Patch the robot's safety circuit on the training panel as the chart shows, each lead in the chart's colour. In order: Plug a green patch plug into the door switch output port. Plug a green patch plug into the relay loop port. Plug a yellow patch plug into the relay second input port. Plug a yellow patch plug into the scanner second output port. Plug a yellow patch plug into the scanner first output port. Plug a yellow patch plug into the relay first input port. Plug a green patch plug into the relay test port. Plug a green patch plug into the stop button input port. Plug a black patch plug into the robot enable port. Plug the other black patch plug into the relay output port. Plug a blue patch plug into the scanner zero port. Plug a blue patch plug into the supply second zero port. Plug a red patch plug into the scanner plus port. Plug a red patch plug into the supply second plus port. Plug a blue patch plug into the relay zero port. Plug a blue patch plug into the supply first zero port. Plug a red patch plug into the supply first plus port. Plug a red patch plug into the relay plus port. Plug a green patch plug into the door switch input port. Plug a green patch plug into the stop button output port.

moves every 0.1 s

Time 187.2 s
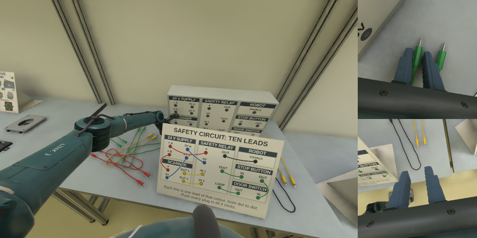C539 R618560289507590543599500484024e632537198 L498650382546588514529500404017e440568316 E509539

L498500500
L497499499500499500483
L497499499
hold
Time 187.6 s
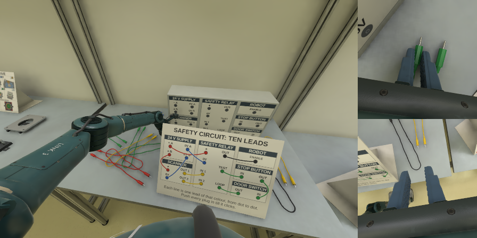C539 R618560289507590543599500484024e632537198 L497649382546588514530500405011e439568316 E509539

hold
hold
hold
L500495500
L500490500
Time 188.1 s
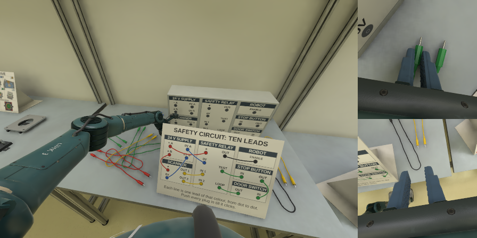C539 R618560289507590543599500484024e632537198 L498649382546588514530500405011e438567316 E509539

L496481499500499500500e486482503
L490473497500496501500
L479463496499492502500
L469459492498488502500
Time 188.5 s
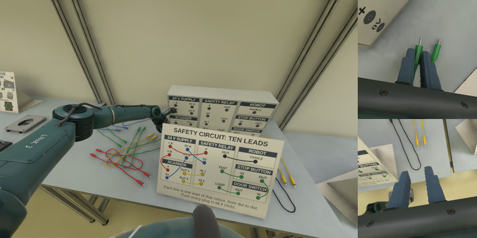C539 R618560289507590543599500484024e632537198 L493637381543588517536500407011e428557317 E509539

L459457490498484503500
Re500500499 L453457488498481504500e457454486
L450457488497480504500e461457482
L450457488496480503500e464462478
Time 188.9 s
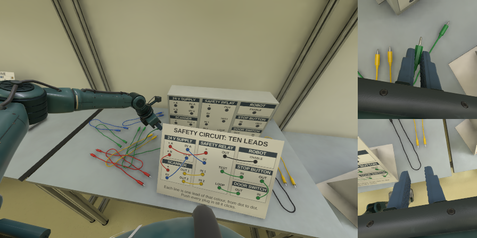C539 R618560289507590543599500484024e632537198 L474619376534591525559501419011e410539311 E509539

L449456487496480503500
L449456487496480503500
L449456487496479503500
L450456487496479503500e471490471
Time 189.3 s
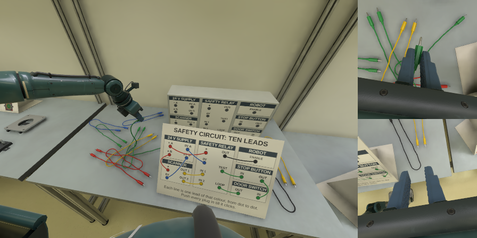C539 R618560289507590543599500484024e632537198 L453600371522593529580499440011e395527299 E509539

L449456487496480503500
L448456487495480503500
L449456487495479502500
L450455487495479502500
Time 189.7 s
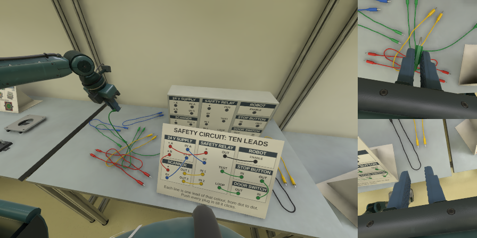C539 R618560289507590543599500484024e632537198 L431581365510595528594500467011e385525287 E509539

L450455486495479501500
L452456486495480501500e491492482
L458461487496481501500
L465467489497483501500
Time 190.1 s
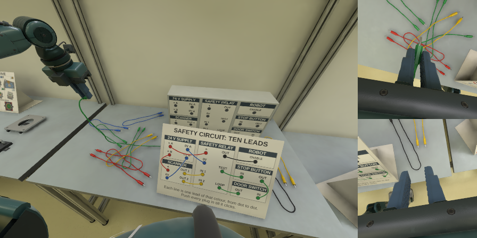C539 R618560289507590543599500484024e632537198 L412563360502597524600499496011e381523279 E509539

L473478492498488500500
L480487494499492500500
L489494496
hold
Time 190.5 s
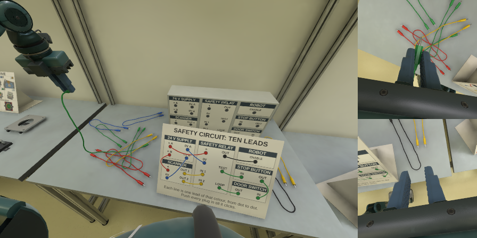C539 R618560289507590543599500484024e632537198 L403557357498598522600500509011e379523276 E509539

hold
hold
hold
B501497492
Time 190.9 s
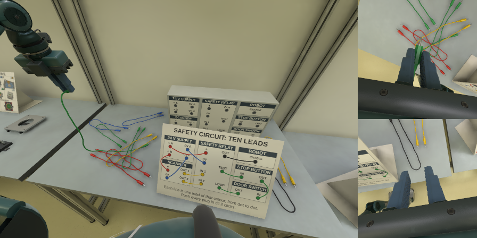C539 R618560289507590543599500484024e632537198 L403556357498598522600500509011e379523276 E509539

B504491476
B508484458
L503499501500499501500 B511479446
B511477443
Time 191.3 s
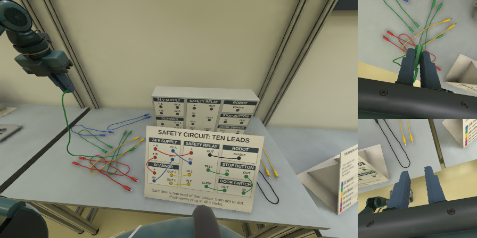C539 R618560289507590543599500484024e632537198 L403556357498597522600500509011e379523276 E509539

B510479449
B507485463
B503493481
B502496488
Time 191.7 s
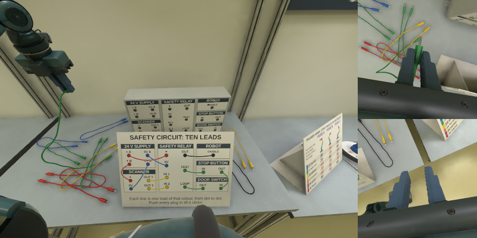C539 R618561289506590543599500484024e631537197 L403556357497598522600501509011e378523276 E509539

B506493478
B512487459
B515481446
B516479443
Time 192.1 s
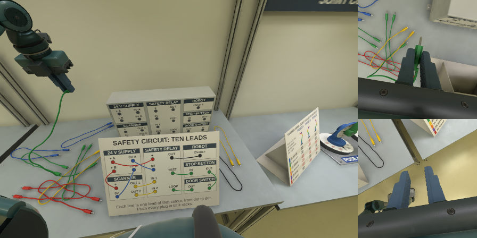C539 R618560289507590543599500484024e632537197 L403557357498597522600500509011e379523276 E509539

B514482449
B510487462
B505494481
hold
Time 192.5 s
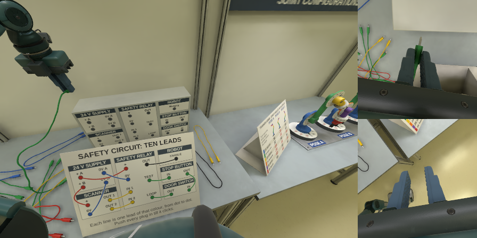C539 R618560289507590543599500484024e631537197 L403556357497598522600501509011e379523276 E509539

hold
hold
hold
hold
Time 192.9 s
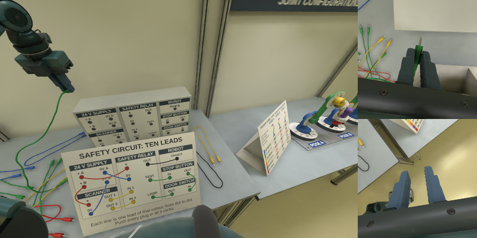C539 R618560289507590543599500484024e632537198 L403557357498597522600500509011e379523276 E509539

hold
hold
hold
hold
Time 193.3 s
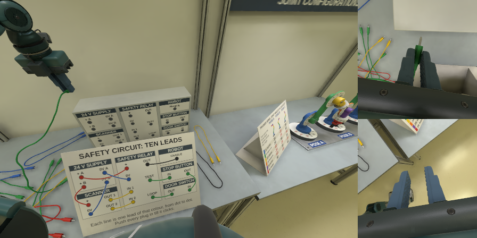C539 R618560289507590543599500484024e632537198 L403556357498597522600500509011e379523276 E509539

L510496504501502500500
L519490508503505500500
L525480511506509500500
L527473511509513500500
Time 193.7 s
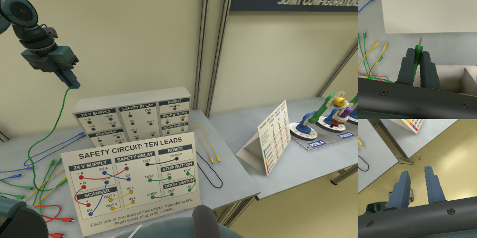C539 R618560289507590543599500484024e632537198 L410552360500596527600500502011e381520279 E509539

L525471510510517500500
L523476508508519499500
L522496506501518500500
L520519504494516502500e509496512
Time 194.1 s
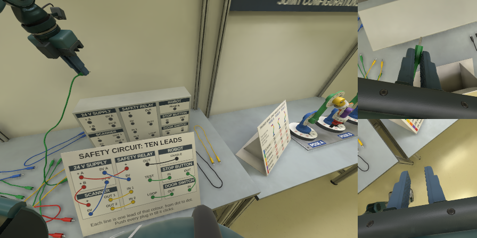C539 R618560289507590543599500484024e632537198 L420544363508593535597500476011e384518281 E509539

L515542501487513504500e511499516
L509557497483511506500e511505518
L506562494484508506500e510509518
L508560494487503505500e509510516
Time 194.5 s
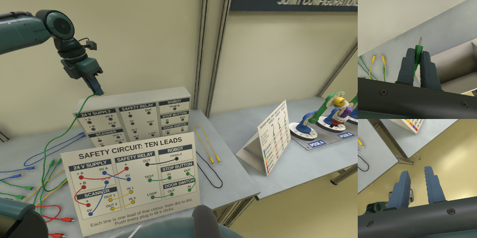C539 R618560289507590543599500484024e632537198 L425566362505599512592500460011e388519288 E509539

L519555498493497503500e510510516
L532549503500492500500e512508517
L543544509506488498500
L549541513509485497500
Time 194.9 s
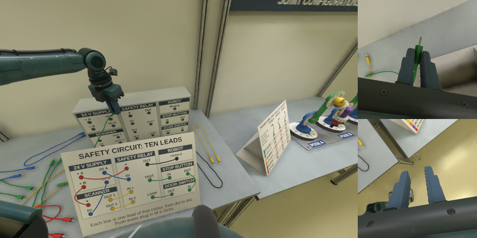C539 R618560289507590543599500484024e632537198 L437588363503599510595500469011e394523296 E509539

L551539515511483497500
L551538515512483497500
L551538515512484498500e535506526
L550538515512484499500
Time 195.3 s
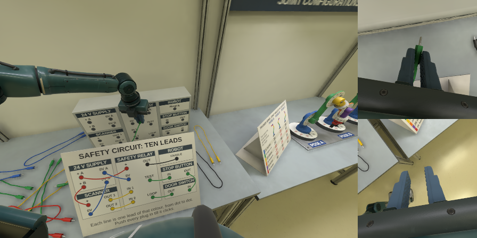C539 R618560289507590543599500484024e632537198 L459605369501597526600501493011e406526307 E509539

L550538516513483499500
L549538515513483500500e548526524
L546537514512485501500e549532520
L540536513510487501500e550531515
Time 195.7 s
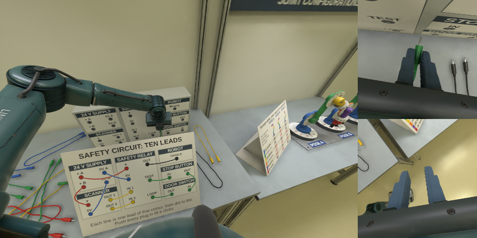C539 R618560289507590543599500484024e632537198 L479622375492591541599501517011e427536317 E509539

L530534511508490500500e543527510
L519533508506493500500e534525505
L509528506503496500500
L502523504
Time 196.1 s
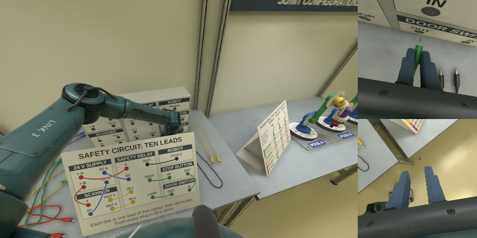C539 R618560289507590543599500484024e632537198 L489636378487588546596500528011e442547320 E509539

L499516503
L500510502
hold
L500501500
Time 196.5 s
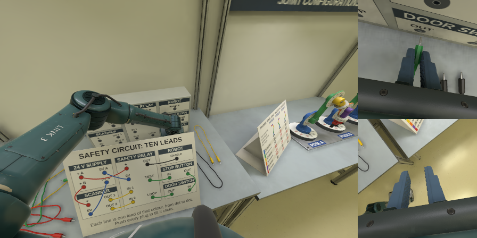C539 R618560289507590543599500484024e632537198 L489641379487588546596500528011e443551320 E509539

hold
hold
L499500501
L497501502
L496503502
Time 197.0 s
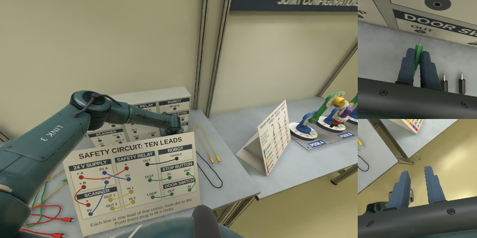C539 R618560289507590543599500484024e632537198 L488642379487588546596500528011e443551320 E509539

L496502503
L498500505
L499500506
L499500505
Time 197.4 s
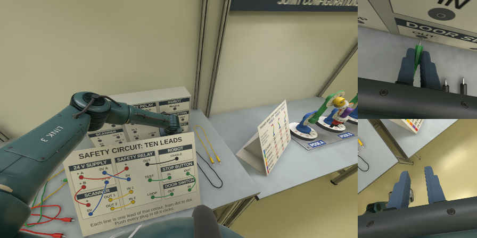C539 R618560289507590543599500484024e632537198 L487642381487588546596500528011e443552320 E509539

L498500505
L498499507
L497499508
L497499509
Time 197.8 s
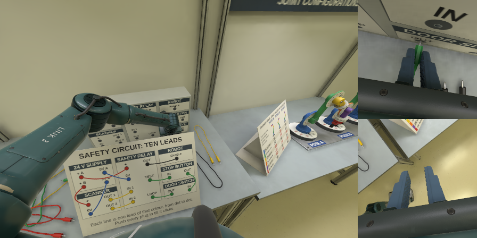C539 R618560289507590543599500484024e632537198 L486642383487588546596500528011e443552320 E509539

L497499508
L496499510
L496499511502500501500
L496499512
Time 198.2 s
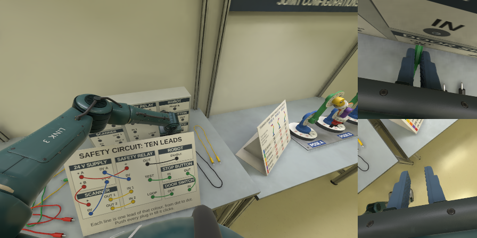C539 R618560289507590543599500484024e632537198 L486642384487588545596500528011e444553320 E509539

L496498511
L496498511
hold
hold
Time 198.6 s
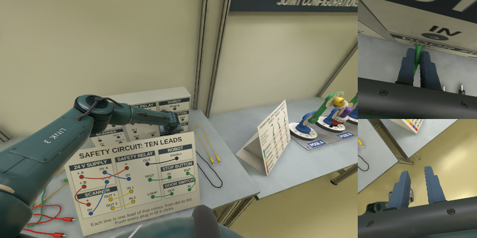C539 R618560289507590543599500484024e632537198 L486642385487589545596501528011e444554320 E509539

L497499506
L499499502503500500511
L499499501
hold
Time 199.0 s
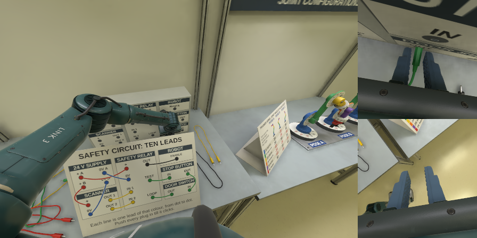C539 R618560289507590543599500484024e632537197 L486642384487588546596500528022e443553319 E509539

hold
L500500499
hold
hold
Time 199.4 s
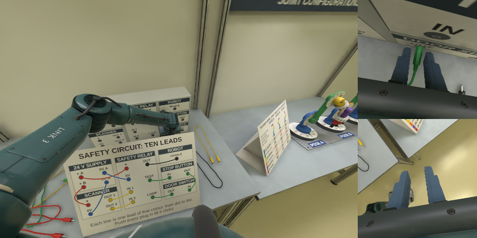C539 R618560289507590543599500484024e632537198 L486642384487587547596500528022e443553319 E509539

hold
L501496498
L501491496e500490502
L501483493500499500500
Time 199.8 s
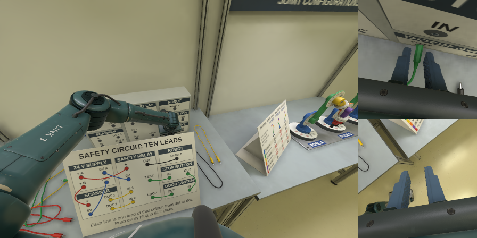C539 R618560289507590543599500484024e632537198 L486639383486587547596500528022e443551320 E509539

L499476490500498500503
L489472486499494500500
L478471482499490500500
L464474479499484499500
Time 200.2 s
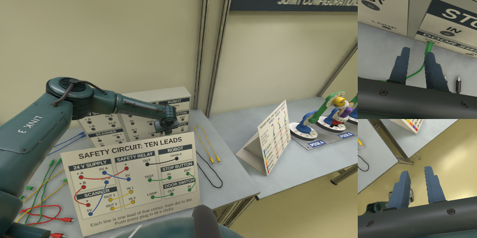C539 R618560289507590543599500484024e632537198 L480627376482588545592500538025e435542319 E509539

L452479476498479499500e464480492
L445485473498475499500e462483489
L442488471498473499500e462488487
L441489469499472499500e459490483
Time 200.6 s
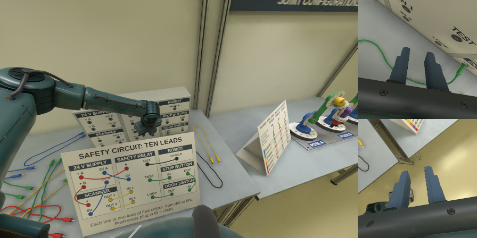C539 R618560289507590543599500484024e632537198 L457620365469589534573499569025e419535315 E509539

L443490470499473499500e455500479
L449491473499476499500
L456493477498479500500
L470494484499485500500
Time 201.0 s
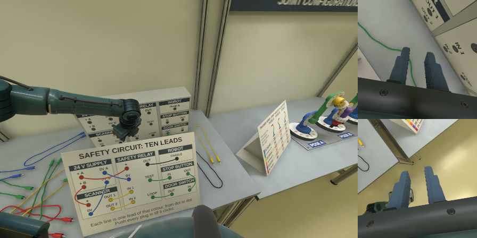C539 R618560289507590543599500484024e632537198 L437616354461590521546500589025e402535306 E509539

L482497490499491500500
L492499495
hold
L499500500
hold
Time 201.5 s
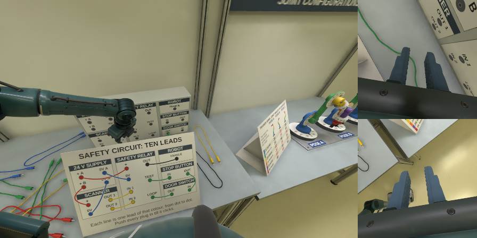C539 R618560289507590543599500484024e632537198 L433616352460590518542500591025e399535304 E509539

hold
hold
B499502500
B495509500
B491517499
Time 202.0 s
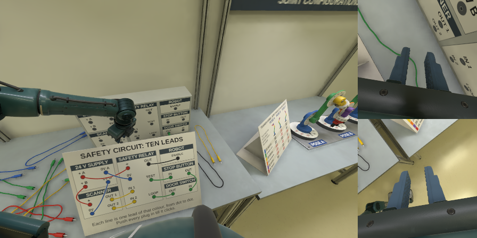C539 R618561289507590543599500484024e632537198 L433616352459590518542500591025e399535304 E509539

B489523499
B489523499
B491517500
B496508500
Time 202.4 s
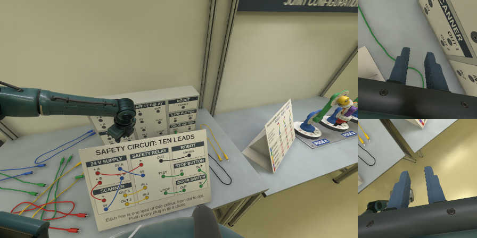C539 R618560289507590543599500484024e633537198 L434616352460590518542500591025e400535304 E509539

hold
hold
hold
hold
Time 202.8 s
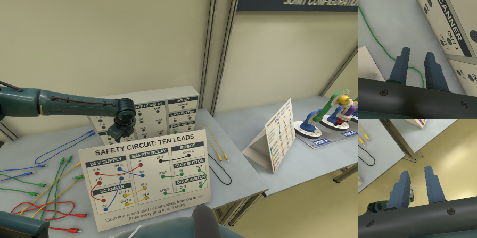C539 R618560289507590543599500484024e632537198 L433616352460590518542500591025e399535304 E509539

hold
hold
L494501498500498500500
L486502494500495500500
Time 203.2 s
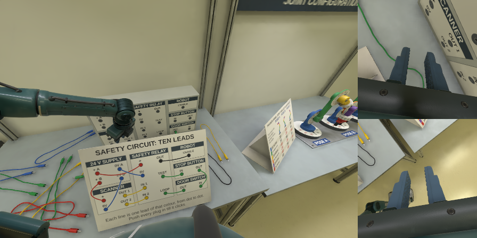C539 R618560289507590543599500484024e632537198 L431616352459590518540500592025e398535303 E509539

L474505489500490499500
L463507485499485498500
L452508481499481498500
L446509477500478498500
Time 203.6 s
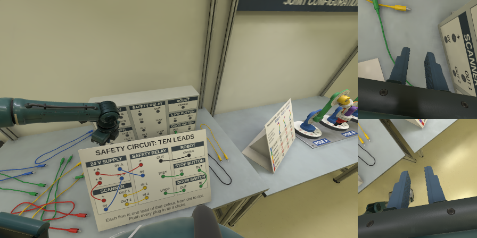C539 R618560289507590543599500484024e632537198 L414619345458591507517500599025e389537295 E509539

L446510474500478499500
L451511473500479500500
L463515473500482502500
L476518473499487504500
